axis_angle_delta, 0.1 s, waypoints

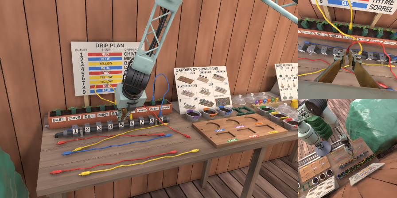R 523 -797 89, 3 -60 -80, -100 -1 -2, 11. Base. Camera 774 166 602, -35 -85 -38, -93 36 6

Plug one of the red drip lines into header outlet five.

position: 0.0 0.0 -1.9; rotation: -0.77 -0.17 0.61 0.1; gripper: 0.0
base: 0.0 0.0 0.0
